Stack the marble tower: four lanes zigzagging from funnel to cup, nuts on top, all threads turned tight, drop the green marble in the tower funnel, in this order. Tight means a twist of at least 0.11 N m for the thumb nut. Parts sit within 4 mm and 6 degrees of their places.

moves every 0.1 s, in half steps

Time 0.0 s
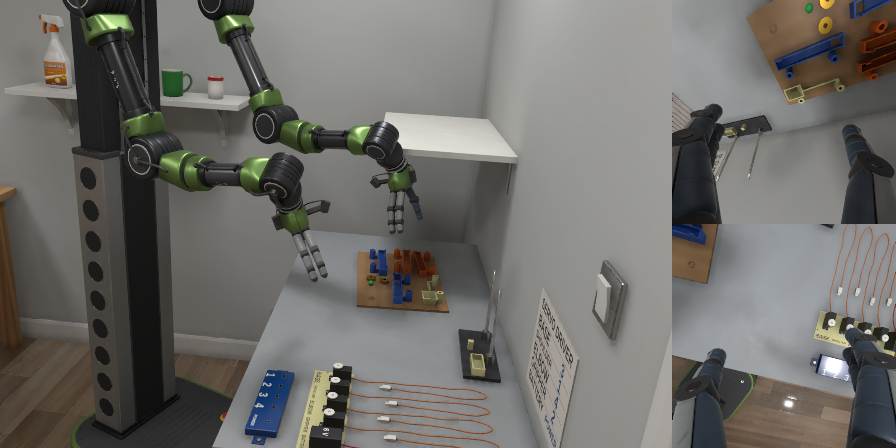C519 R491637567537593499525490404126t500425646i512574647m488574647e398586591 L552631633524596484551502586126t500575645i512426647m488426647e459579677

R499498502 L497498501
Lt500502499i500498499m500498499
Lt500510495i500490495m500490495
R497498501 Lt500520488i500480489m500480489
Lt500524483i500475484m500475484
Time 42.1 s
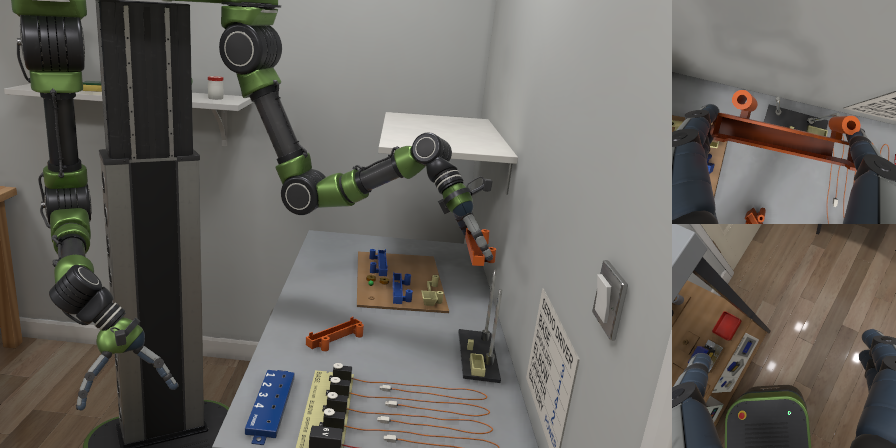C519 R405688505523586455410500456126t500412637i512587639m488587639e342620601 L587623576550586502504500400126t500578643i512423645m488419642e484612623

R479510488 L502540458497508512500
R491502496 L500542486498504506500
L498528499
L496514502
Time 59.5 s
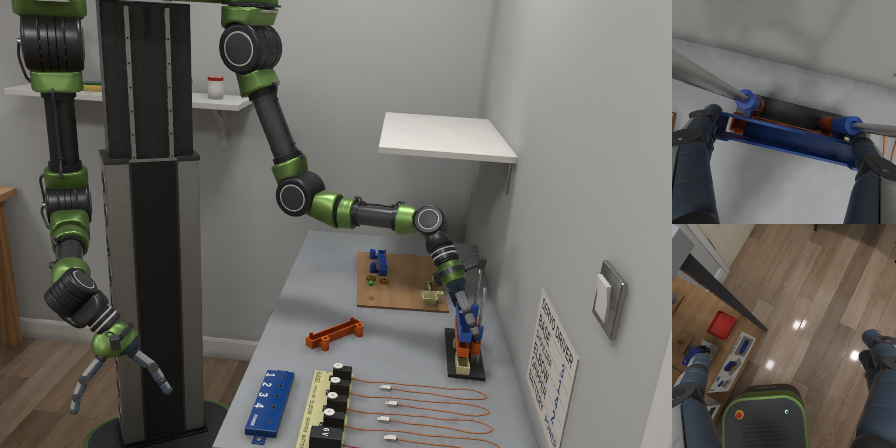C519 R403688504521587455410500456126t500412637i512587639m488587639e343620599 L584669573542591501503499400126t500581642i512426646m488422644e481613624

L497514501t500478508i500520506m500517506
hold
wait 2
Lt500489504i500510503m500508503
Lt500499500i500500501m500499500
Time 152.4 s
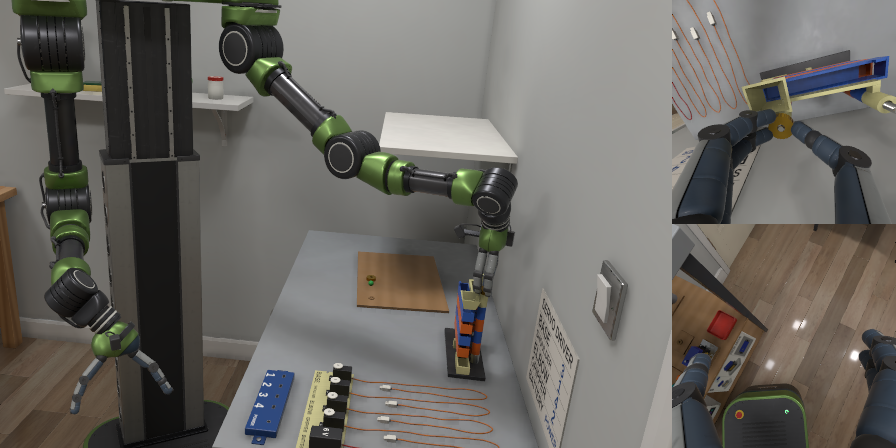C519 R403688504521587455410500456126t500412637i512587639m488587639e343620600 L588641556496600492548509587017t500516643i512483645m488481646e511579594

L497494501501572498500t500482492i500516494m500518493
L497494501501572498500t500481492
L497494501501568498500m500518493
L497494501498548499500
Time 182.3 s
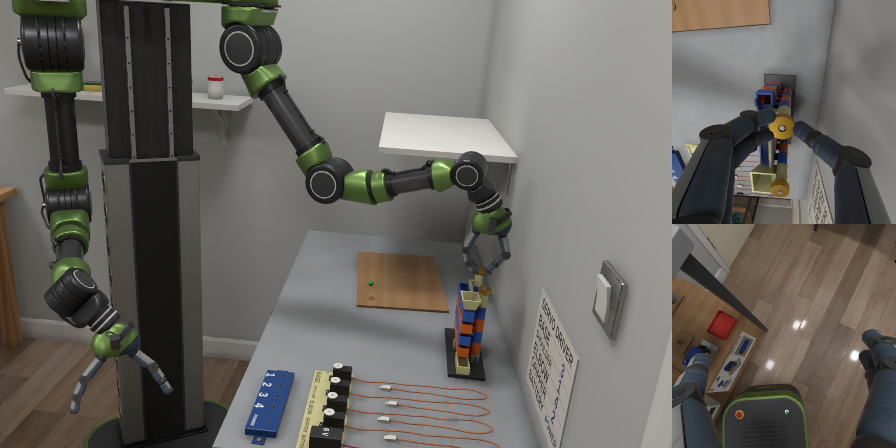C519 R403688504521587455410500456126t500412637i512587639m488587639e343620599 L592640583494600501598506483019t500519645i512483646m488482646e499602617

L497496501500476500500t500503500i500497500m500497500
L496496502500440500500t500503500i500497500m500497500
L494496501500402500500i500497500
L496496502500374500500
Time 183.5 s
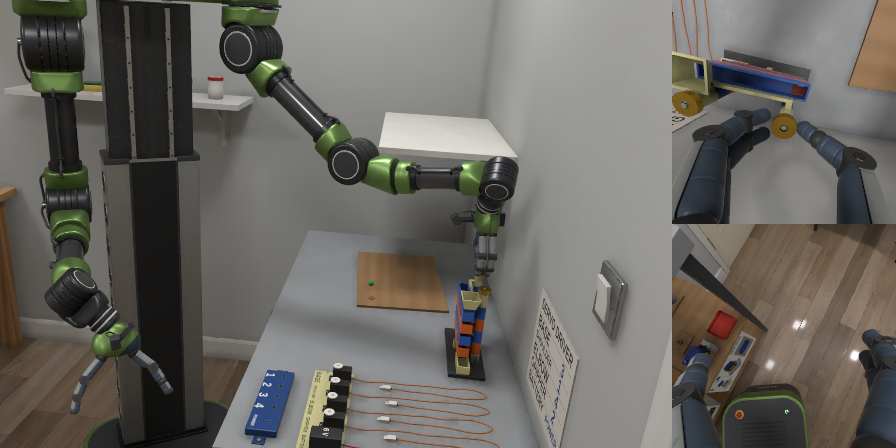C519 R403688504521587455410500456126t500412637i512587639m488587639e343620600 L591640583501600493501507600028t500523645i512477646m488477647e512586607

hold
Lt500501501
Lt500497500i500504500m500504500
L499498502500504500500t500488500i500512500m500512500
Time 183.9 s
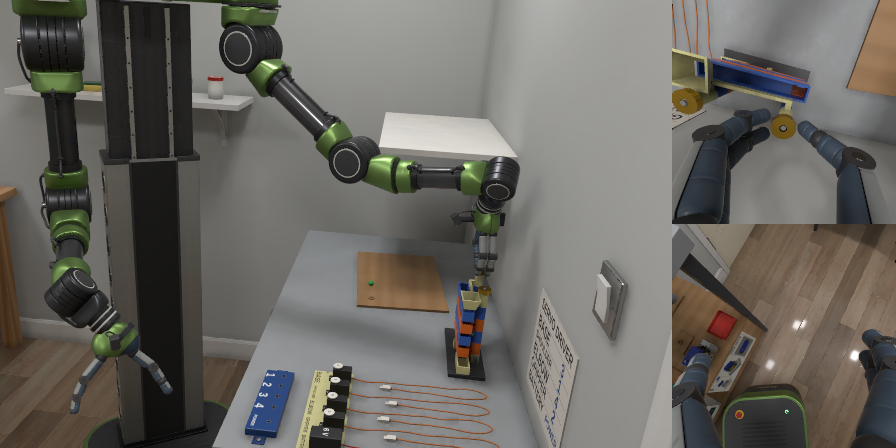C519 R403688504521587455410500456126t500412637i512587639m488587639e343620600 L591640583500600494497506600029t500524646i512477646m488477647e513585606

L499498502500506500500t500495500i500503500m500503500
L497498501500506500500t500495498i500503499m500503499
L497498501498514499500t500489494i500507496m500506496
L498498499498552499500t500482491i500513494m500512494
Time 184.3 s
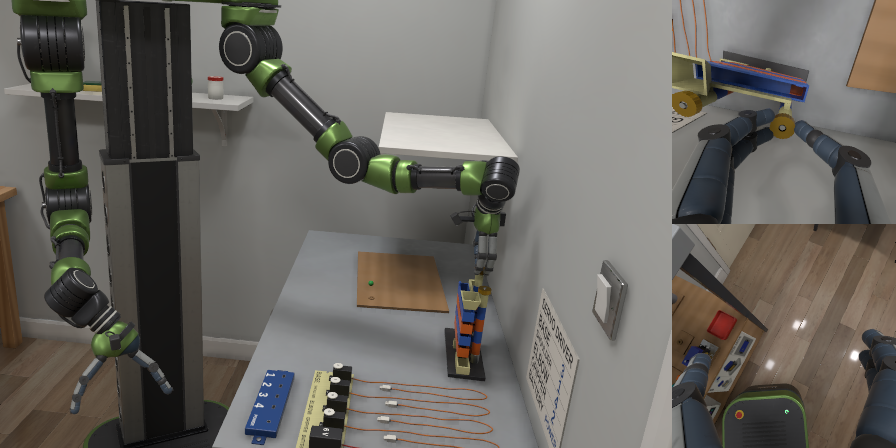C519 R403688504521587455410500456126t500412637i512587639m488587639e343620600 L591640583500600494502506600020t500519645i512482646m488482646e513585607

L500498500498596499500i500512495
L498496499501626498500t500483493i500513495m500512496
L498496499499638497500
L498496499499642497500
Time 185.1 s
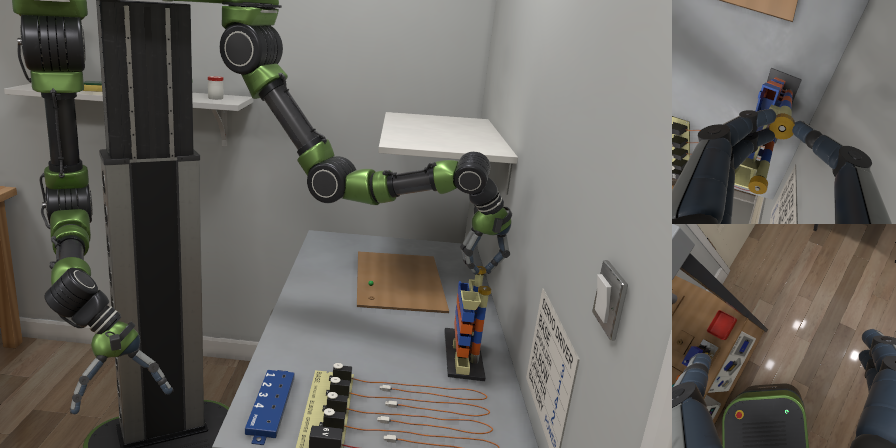C519 R403688504521587455410500456126t500412637i512587639m488587639e343620600 L592640583492600500600508503017t500518644i512483645m488484645e500601616

L498496499498548496500
hold
hold
hold
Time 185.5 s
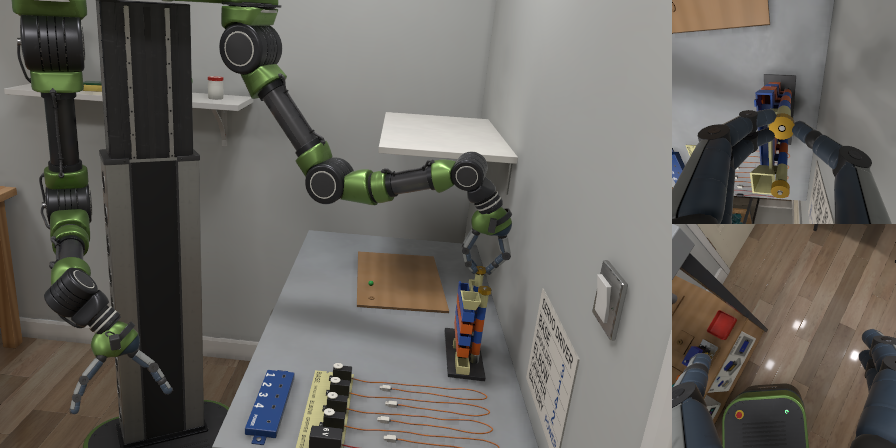C519 R403688504521587455410500456126t500412637i512587639m488587639e343620599 L592640583494600501598506482017t500517644i512483645m488483646e499602617

hold
hold
L497496501500496500500t500492497i500507498m500506498
L497496501500492500500t500501500i500501500m500501500
L497496501500486500500t500502500i500499500m500499500
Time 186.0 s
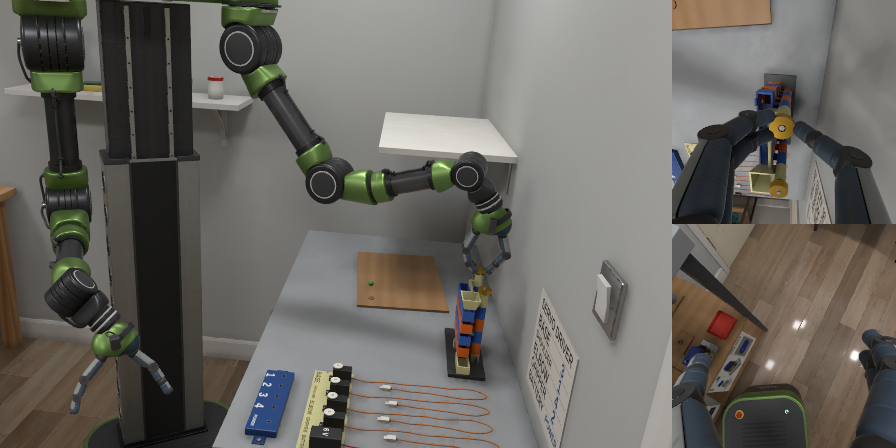C519 R403688504521587455410500456126t500412637i512587639m488587639e343620599 L592640583494600501599506485020t500519644i512482646m488482646e499602617

L496496502500474500500t500502500i500498500m500497500
L496496502500440500500t500502500i500497500
L496496502500402500500
L495496504500376500500
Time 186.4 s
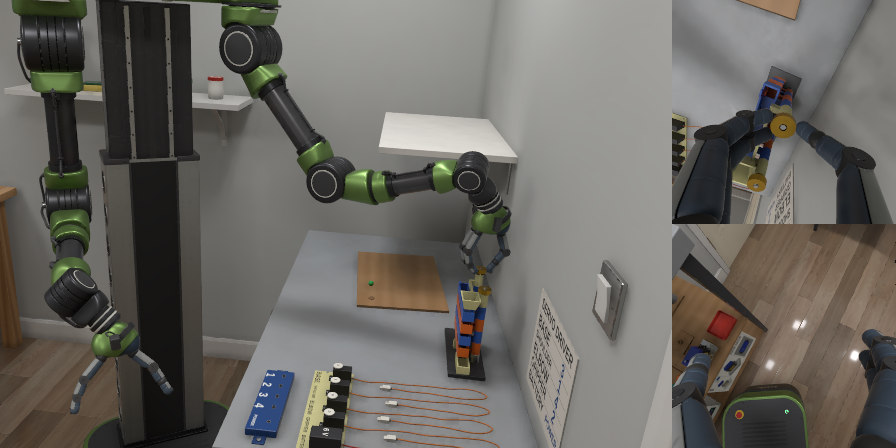C519 R403688504521587455410500456126t500412637i512587639m488587639e343620599 L591640583493600497596507525025t500522644i512479646m488480646e500600615

L495496504502366501500
L496496502503364499500m500499500
L496498502503364499500
L496498502503364499500m500499500
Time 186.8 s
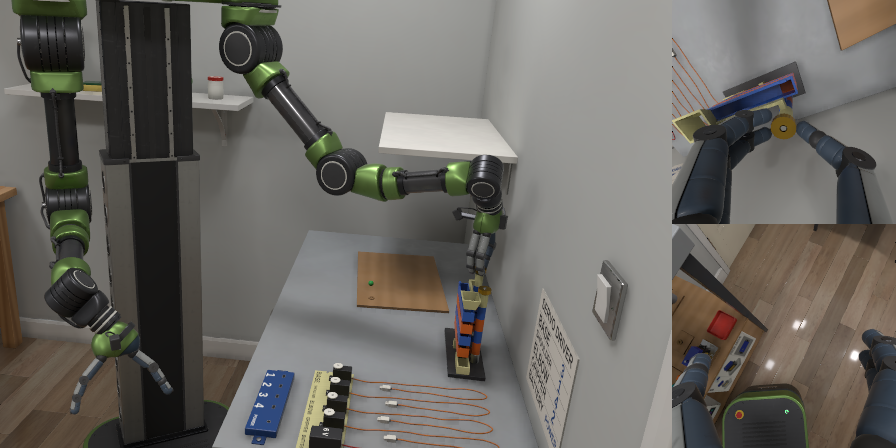C519 R403689504521587455410500456126t500412637i512587639m488587639e343620599 L591640583497600493546507588026t500522644i512479646m488479646e506593609

L494496501503372499500m500499500
L496496502503410499500t500501500i500499500m500498500
L496496502502454501500
hold
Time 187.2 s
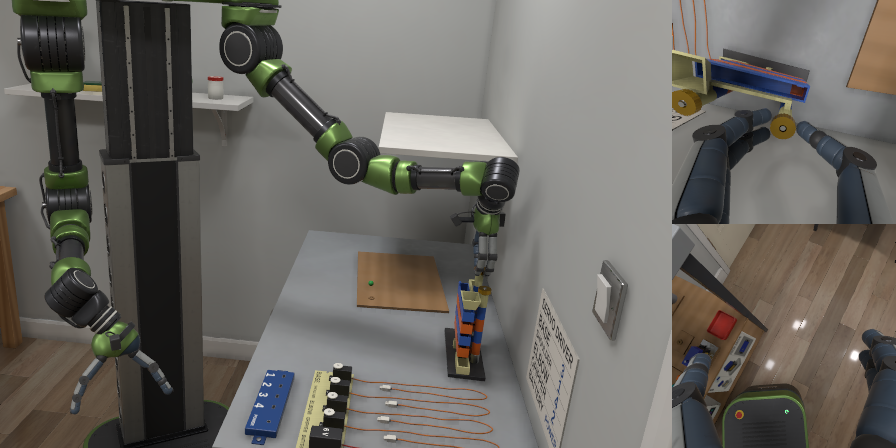C519 R403688504521587455410500456126t500412637i512587639m488587639e343620600 L591640583500600494498506600028t500523644i512478646m488478646e513585606

Lt500501500i500499500
Lt500502501m500499501
Lt500498501i500503501m500503501
L499498502498504499500t500490501i500511501m500511501
L499496502498506499500t500489500i500511500m500512500
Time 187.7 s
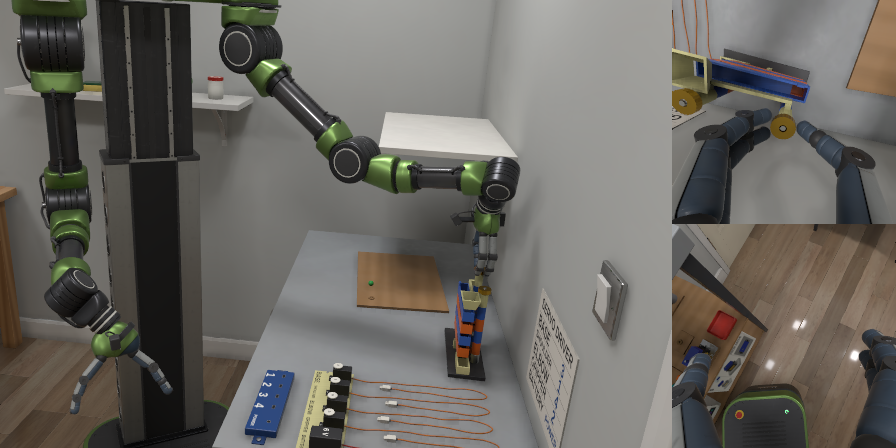C519 R403688504521587455410500456126t500412637i512587639m488587639e343620600 L591640583500600494498506600024t500521646i512480647m488480647e513585606

L497496501499506497500t500498499i500502499m500502499
L497498501501514498500t500493496i500504497m500504497
L498500499500552500500t500486493i500509495m500510495
L500498500500596500500t500482492i500512495m500513495
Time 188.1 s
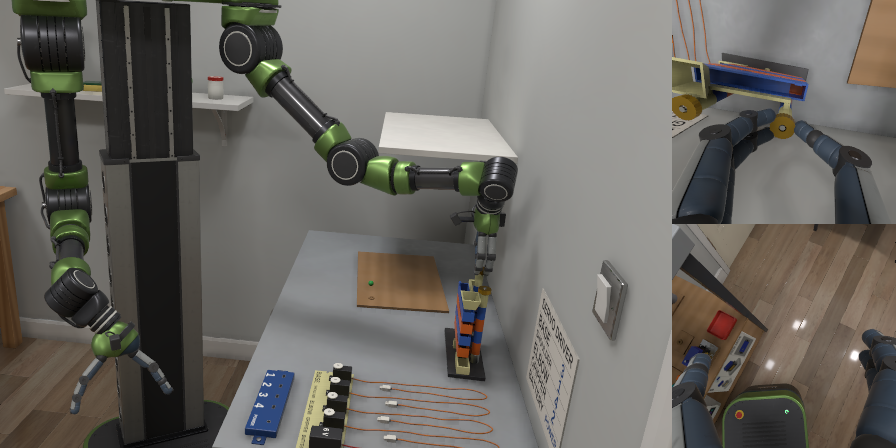C519 R403688504521587455410500456126t500412637i512587639m488587639e343620600 L591640583499600494510506599019t500519645i512483646m488483646e511587607

L500496500498628499500m500512495
L498496499499640497500t500482493i500514495m500513495
L498496499499642497500
L498496499499642497500
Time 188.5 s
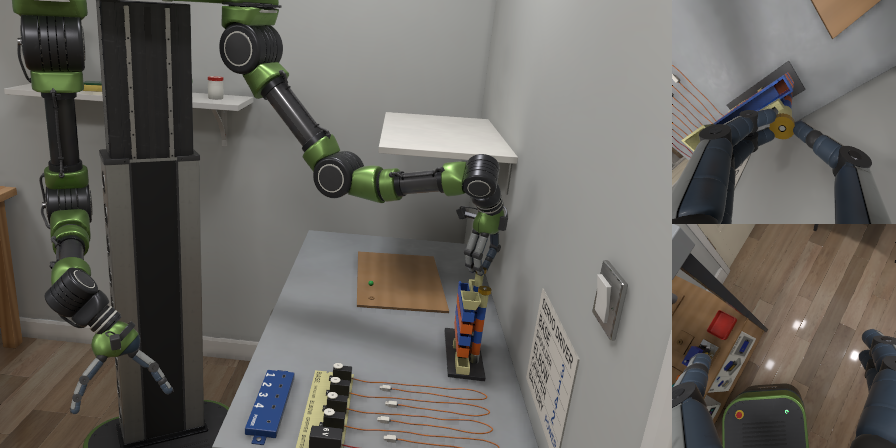C519 R403688504521587455410500456126t500412637i512587639m488587639e343620600 L591640583494600495578507562018t500518644i512483646m488483646e503597611

L498496499499642497500
L498496499499634497500
L498494499499594497500
L498494499498550496500
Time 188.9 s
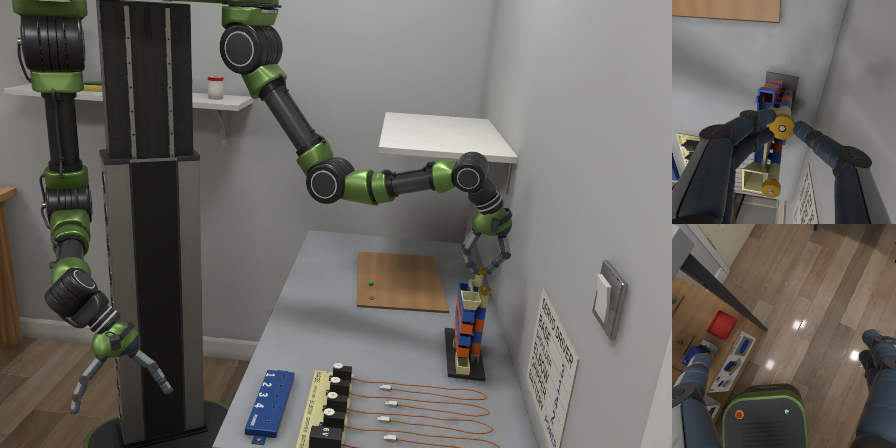C519 R403688504521587455410500456126t500412637i512587639m488587639e343620600 L592640583493600501599507489018t500518644i512483646m488483646e499601616

hold
L497494501498504499500
hold
Lt500487495i500511496m500510496
L497496501500496500500t500496499i500504499m500503499
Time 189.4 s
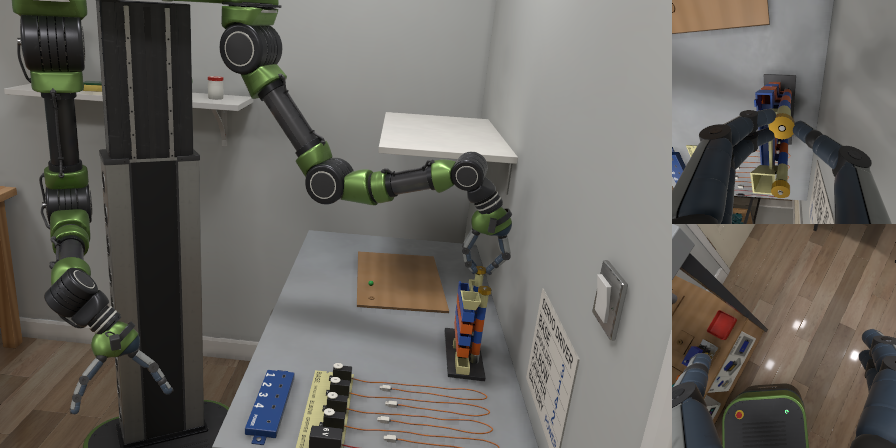C519 R403688504521587455410500456126t500412637i512587639m488587639e343620599 L592640583494600501598506481018t500518644i512483646m488483646e499602617

L497496501500492500500t500501500i500499500m500499500
L497496501500488500500t500502500i500498500m500498500
L497496501500476500500t500503500i500497500m500497500
L496496502500440500500t500503500i500497500
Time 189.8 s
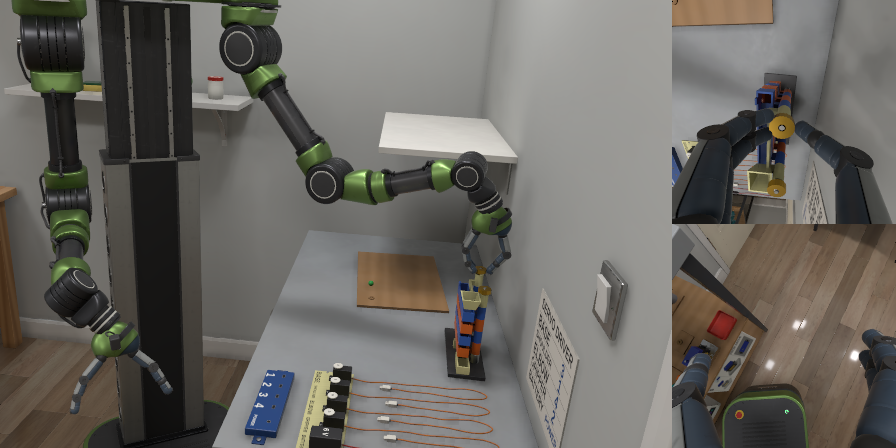C519 R403688504521587455410500456126t500412637i512587639m488587639e343620599 L592640583494600501599506487023t500520645i512481647m488481646e499601617

L495496504500402500500m500498500
L495496504500376500500i500497500m500498500
L496496502500366500500t500501500m500498500
L496496502501362498500t500501500m500498500
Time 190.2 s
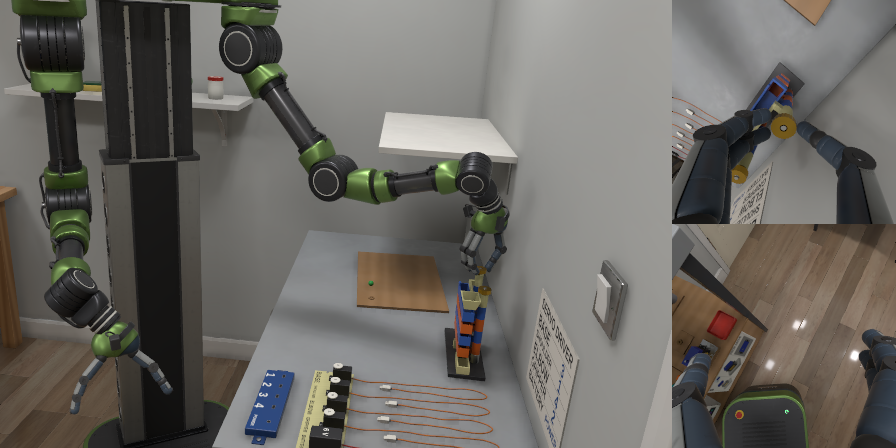C519 R403689504521587455410500456126t500412637i512587639m488587639e343620599 L591640583494600495585507553028t500523645i512477647m488478646e502598612

L496498502503362499500
L496498502502362501500t500501500
L494498501502372501500
L495496504502410501500
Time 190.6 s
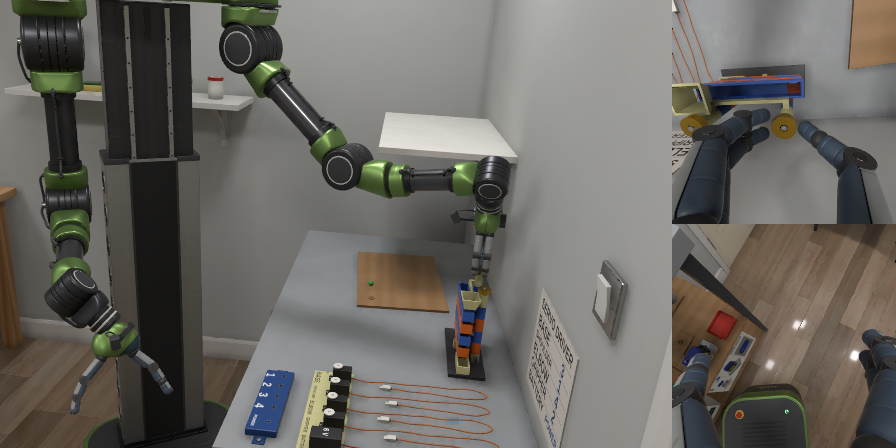C519 R403689504521587455410500456126t500412637i512587639m488587639e343620600 L591640583499600493527507596030t500524645i512477647m488477646e510588607

hold
L496496502500486500500
hold
hold
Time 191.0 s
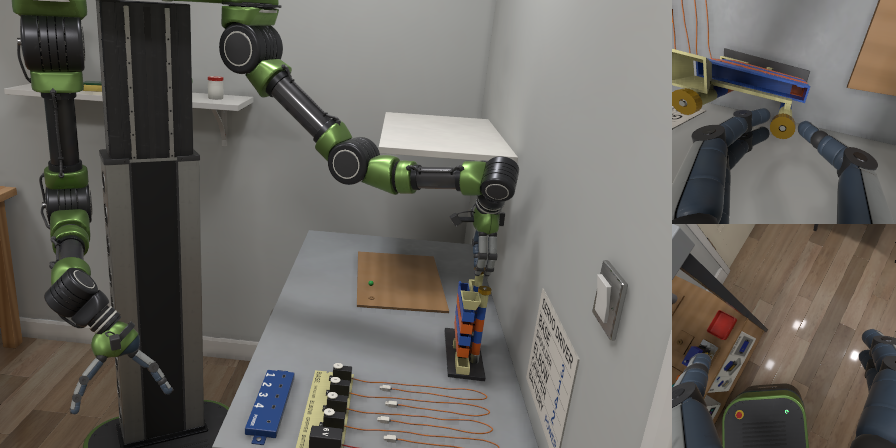C519 R403688504522587455410500456126t500412637i512587639m488587639e343620600 L591640583501600493498507600031t500524645i512477647m488477646e513586607

L498498499500502500500t500497500i500504500m500504500
L498498499502504501500t500489500i500512500m500512500
L498498499500506500500i500512500
L497498501500514500500t500499500i500501500m500501500
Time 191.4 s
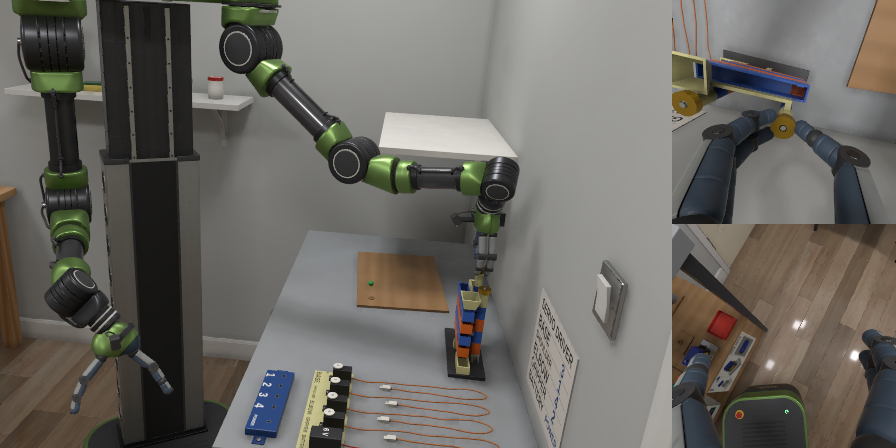C519 R403688504521587455410500456126t500412637i512587639m488587639e343620600 L591640583500600494499506600020t500520646i512484647m488482647e513585606

L499498502500552500500t500494496i500502497m500504497
L500500500500596500500t500486493i500508495m500510495
L500498500500628500500t500482492i500512495m500513494
L500496500499638497500i500510496
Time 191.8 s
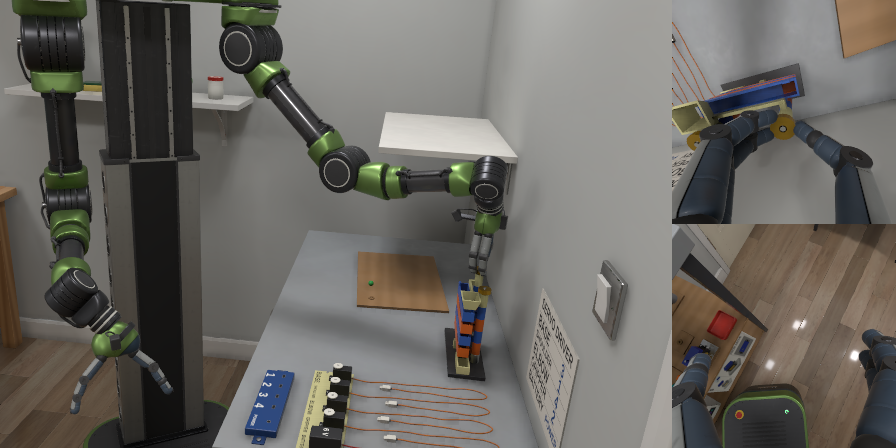C519 R403688504521587455410500456126t500412637i512587639m488587639e343620600 L591640583495600494554507584018t500519644i512485645m488483646e508592609

L501496498499642497500t500483493i500511496m500514495
L501496498499642497500
L499496497499642497500
L499496497499634497500
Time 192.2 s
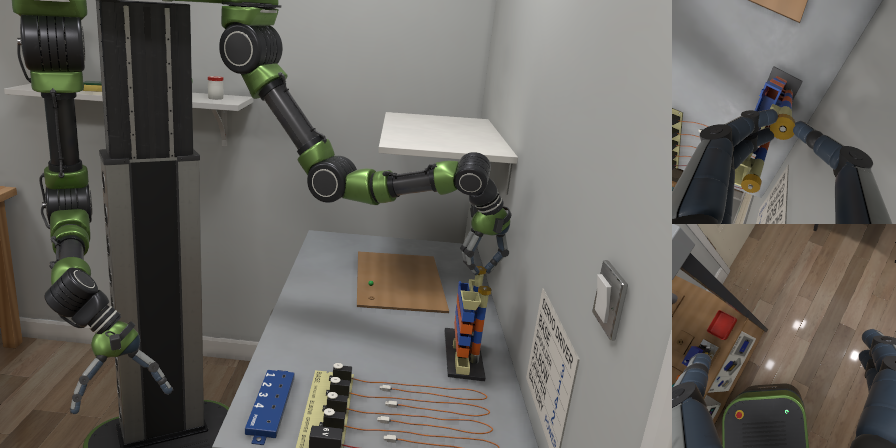C519 R403688504521587455410500456126t500412637i512587639m488587639e343620599 L591640583493600499597507523018t500518644i512485645m488483646e501600614

L499496497499592497500
L498496499499546497500
L498496499498514499500
hold
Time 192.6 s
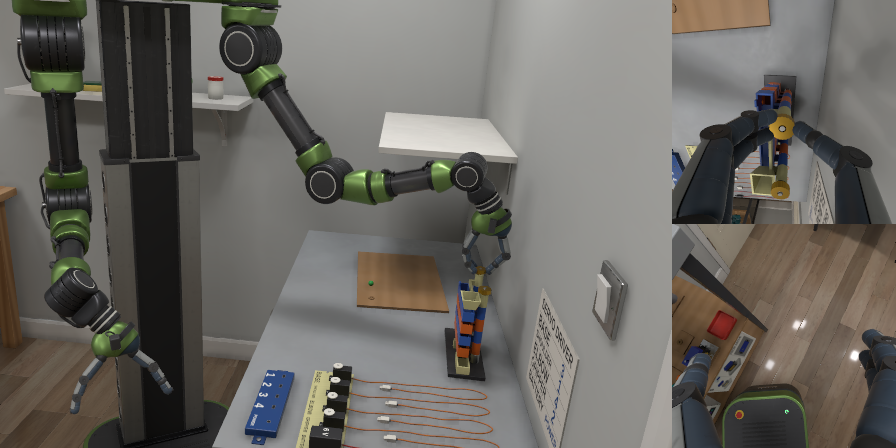C519 R403688504522587455410500456126t500412637i512587639m488587639e343620599 L592640583494600502598506482018t500518644i512484645m488482646e499602617

hold
L497498501500500500500
hold
hold
hold
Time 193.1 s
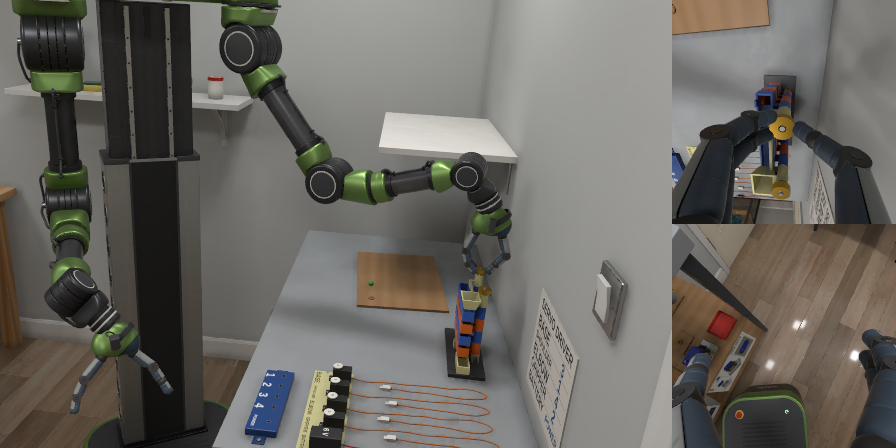C519 R403688504521587455410500456126t500412637i512587639m488587639e343620599 L592640583494600501598506481018t500518644i512484645m488482646e499602617

L497496501500494500500t500487495i500510497m500513495
L498496499500488500500t500494498i500504499m500505498
L498496499500484500500t500501500i500499500m500499500
L497496501500472500500t500502500i500498500m500498500
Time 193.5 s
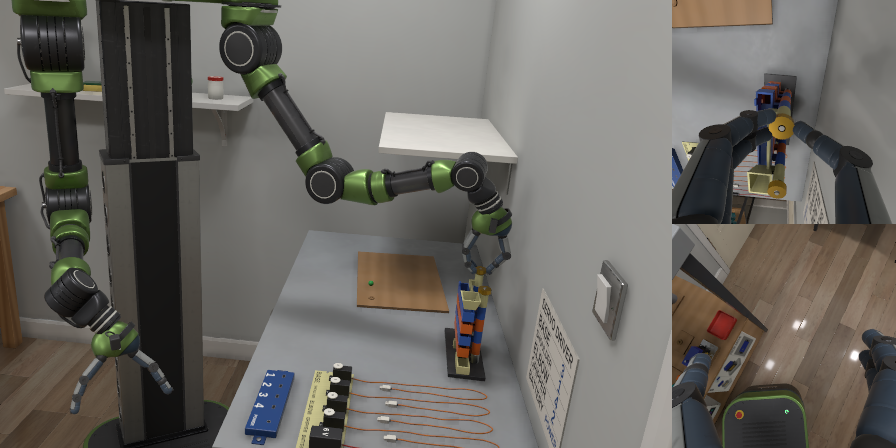C519 R403688504521587455410500456126t500412637i512587639m488587639e343620599 L592640583494600501599506487020t500519644i512483646m488480646e499601617

L494496501500438500500t500503500i500498500m500498500
L494496501500400500500t500503500i500498500m500498500
L496496502500374500500
L497494505500366500500
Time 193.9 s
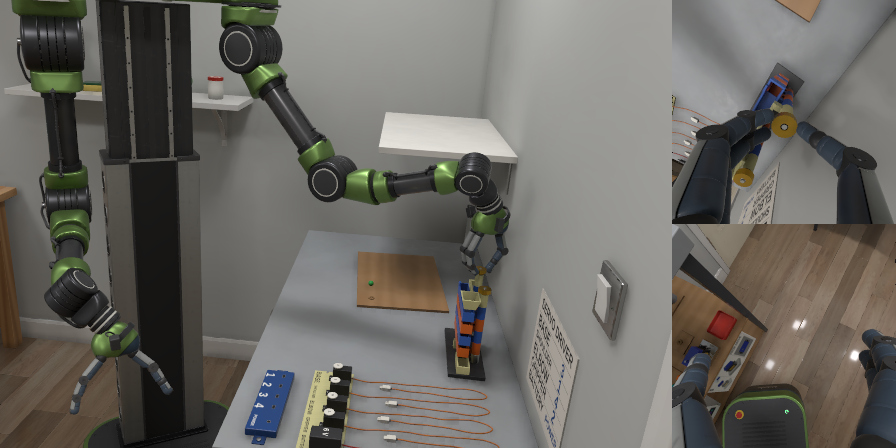C519 R403689504521587455410500456126t500412637i512587639m488587639e343620599 L591640582494600496589507545026t500522644i512480646m488478646e501599613

L497496505503364499500
L495498504503364499500
L494498501503364499500i500498500m500499500
L494498501503372499500t500500501i500497500
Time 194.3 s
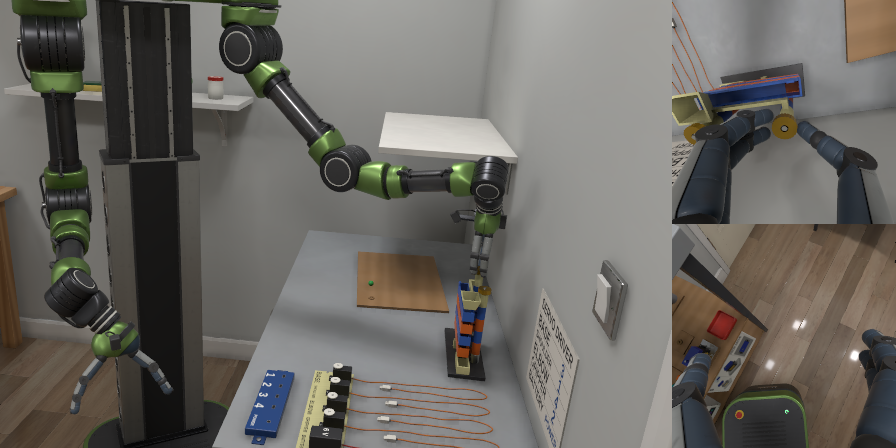C519 R403688504521587455410500456126t500412637i512587639m488587639e343620600 L591640583499600493527507596027t500523644i512480646m488478647e508591608

L496496502503410499500t500501501m500499500
L498496503502454501500
Lm500499500
L496496502t500501500
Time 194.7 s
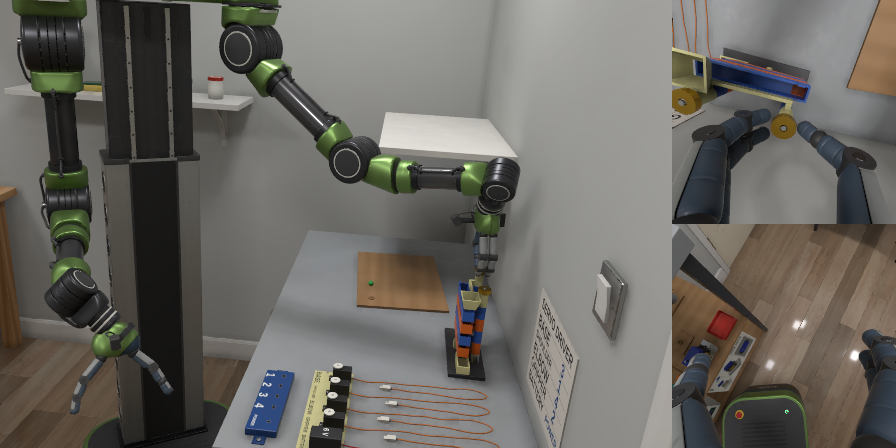C519 R403688504521587455410500456126t500412637i512587639m488587639e343620600 L591640583500600494497506600029t500523645i512477646m488477647e513585606

Li500499500
hold
Lt500496500i500503500m500504500
L497498501500504500500t500489500i500511500m500512500
L497498501498506499500t500489500m500512500
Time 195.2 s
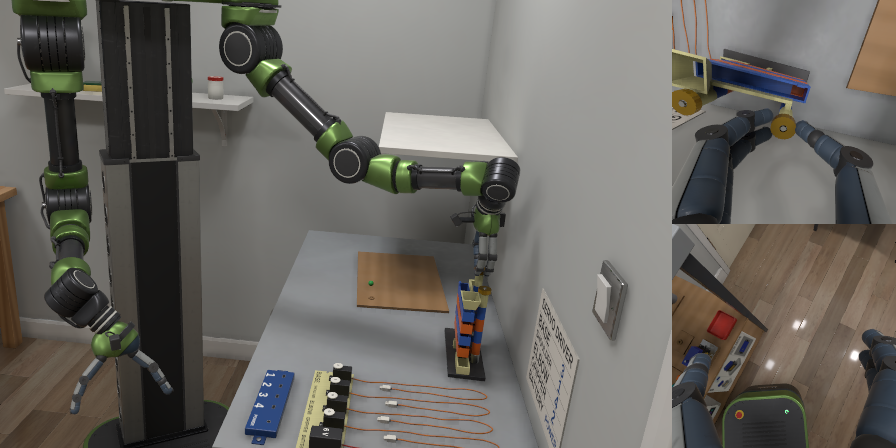C519 R403688504521587455410500456126t500412637i512587639m488587639e343620600 L591640583500600494498506600021t500519646i512482646m488482647e513585606

L497498501498506499500t500499500i500499500m500501500
L497498501498514499500t500494496i500501498m500504497
L499500502500552500500t500486493i500506496m500510495
L500498500500596500500t500485493i500509496m500511495
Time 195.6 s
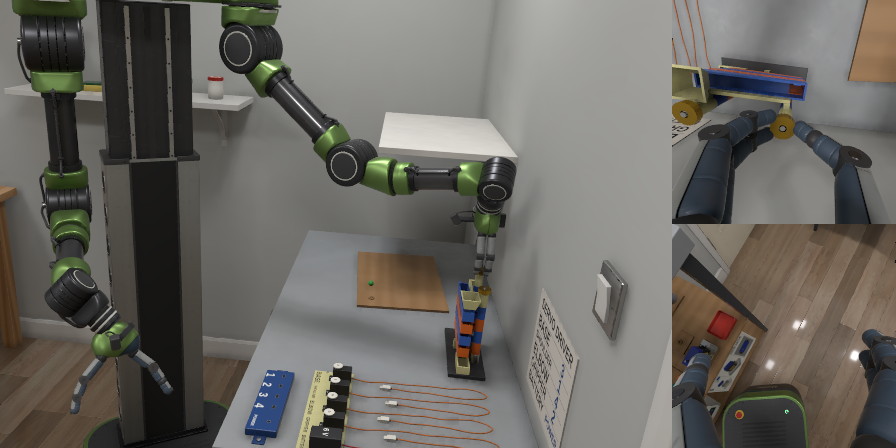C519 R403688504521587455410500456126t500412637i512587639m488587639e343620600 L591640583499600493517507598018t500518644i512484645m488482646e512587607

L500496500501626498500t500489495i500506498m500509496
L498496499499638497500t500488495i500507498m500510496
L498496499499642497500t500486494i500508497m500512495
L498496499499644497500t500485494i500509497
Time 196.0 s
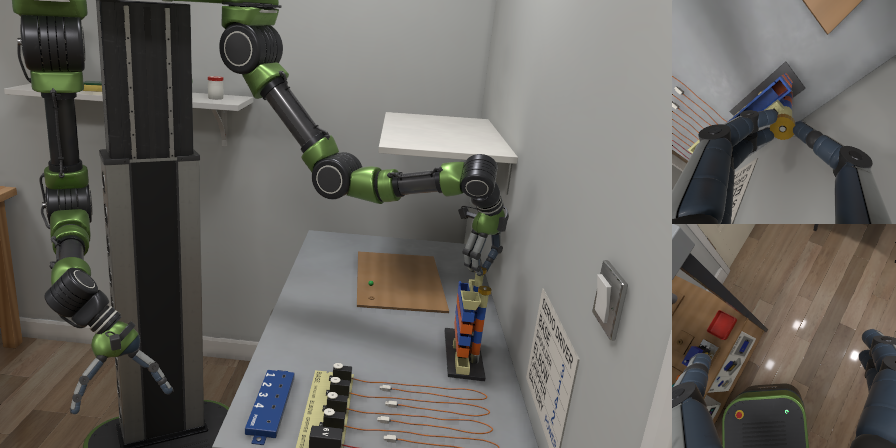C519 R403688504521587455410500456126t500412637i512587639m488587639e343620600 L591641583494600496584507553017t500518644i512484645m488483646e503597611

L499496497499644497500
L499496497499634497500
L498494499498594496500
hold
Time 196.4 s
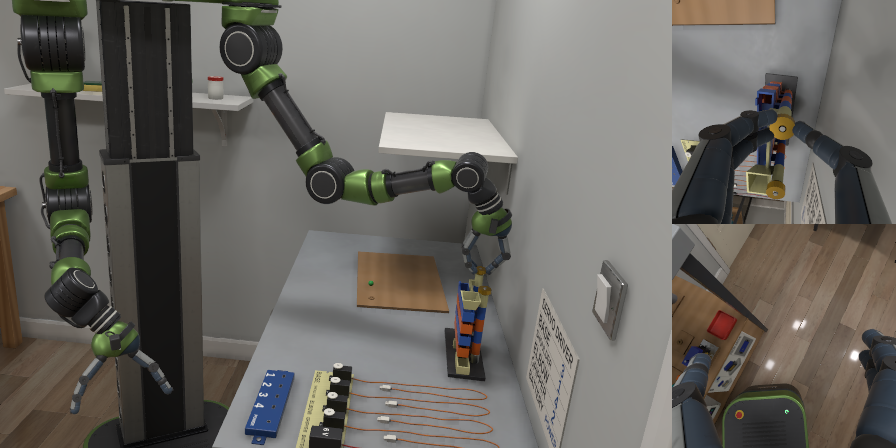C519 R403688504521587455410500456126t500412637i512587639m488587639e343620600 L591641583494600501599506485017t500518644i512484645m488483646e499601616

hold
hold
hold
L497496501500496500500t500489496i500507498m500509497
L497496501500492500500t500496499i500502499m500503499
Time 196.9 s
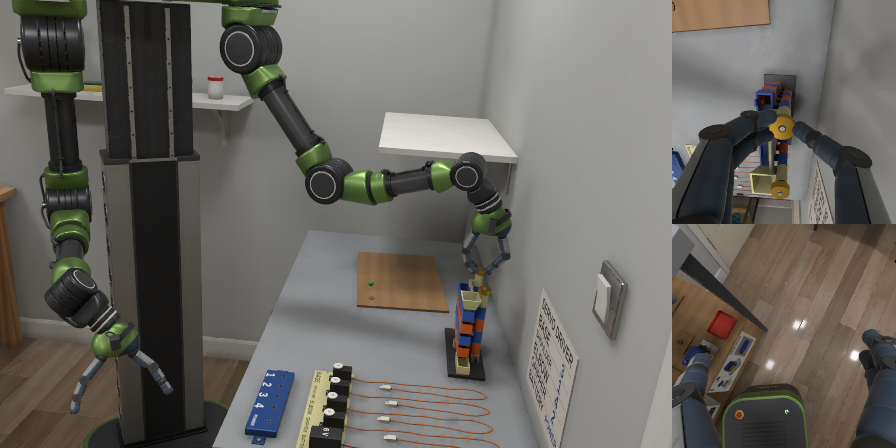C519 R403688504521587455410500456126t500412637i512587639m488587639e343620599 L592641583494600501598506482017t500518644i512484645m488483646e499602617

L497496501500486500500t500501500i500499500m500499500
L497496501500476500500t500502500i500498500m500498500
L497496501500440500500t500503500i500497500m500498500
L496496502500402500500i500498500
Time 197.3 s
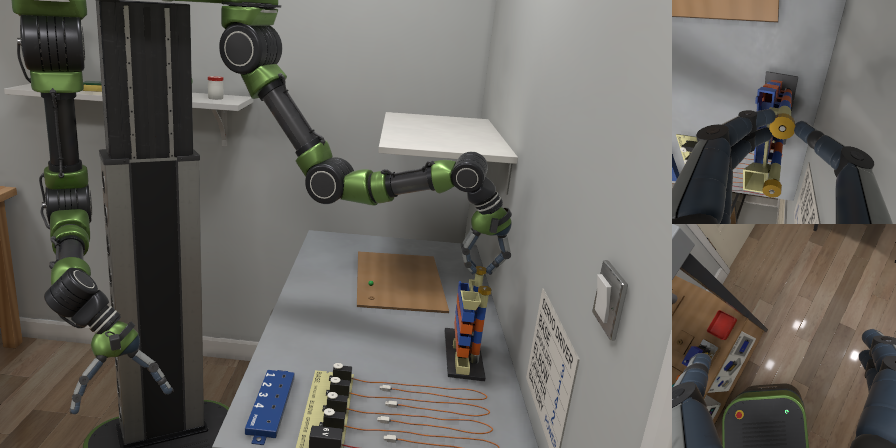C519 R403688504521587455410500456126t500412637i512587639m488587639e343620599 L591640583494600500600506499022t500520644i512482645m488480646e499601616

L496494502500376500500
L495494504501366498500
L496496502503364499500
L496498502503362499500
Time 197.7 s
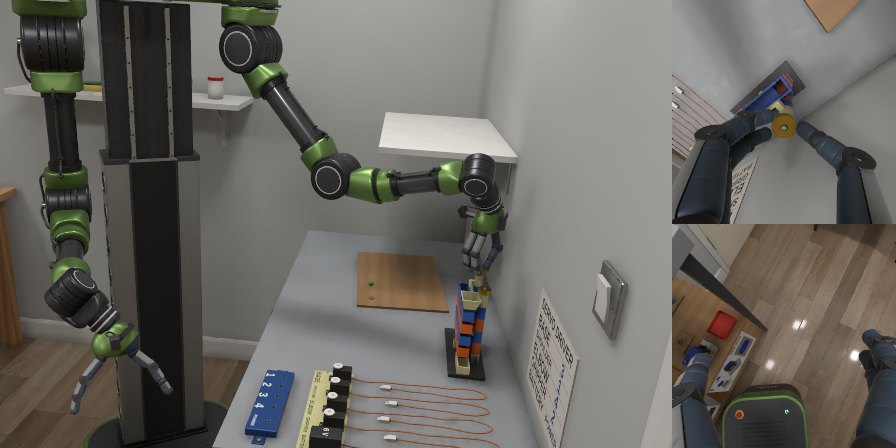C519 R403689504521587455410500456126t500412637i512587639m488587639e343620599 L591640583496600495571507570025t500522644i512481645m488479646e504596611

L494498501502364501500
L494498501500372500500
L495498504503410499500
L496496502503454499500
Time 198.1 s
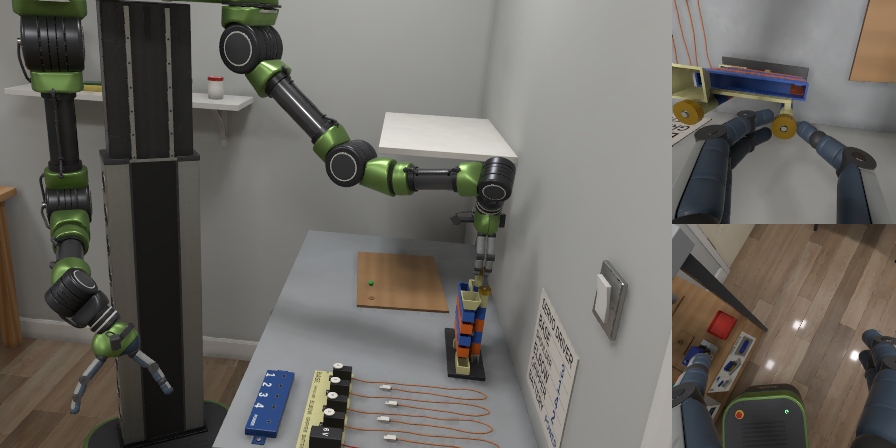C519 R403688504521587455410500456126t500412637i512587639m488587639e343620600 L591640583500600493504507600025t500522644i512481645m488479646e512586607

L496496502i500498500m500499500
Lt500501501i500497501m500498500
Lt500502501i500497501
Lt500498501i500502501m500503500
L499498502497504501500t500489501i500510501m500511501
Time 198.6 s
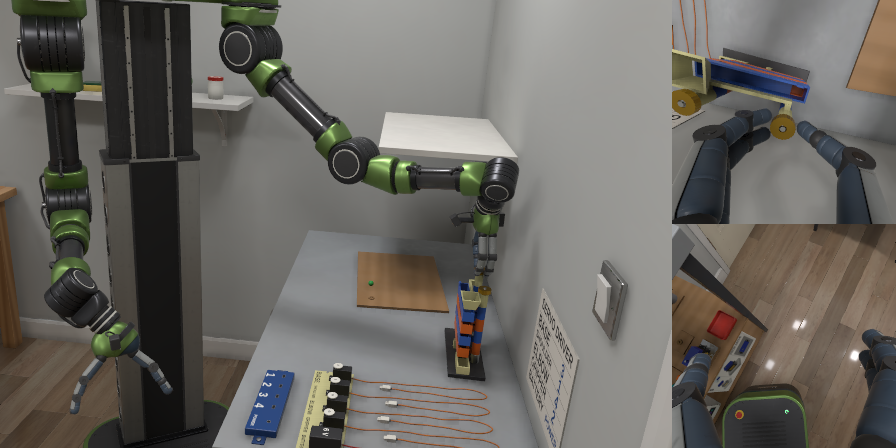C519 R403688504521587455410500456126t500412637i512587639m488587639e343620600 L591640583501600494498506600027t500523645i512479646m488478646e513585606

L499498502497506501500
Lt500496498i500503499m500502499
L497498501500512500500t500490494i500506496m500507496
L498500499500552500500t500484491i500511494m500512493
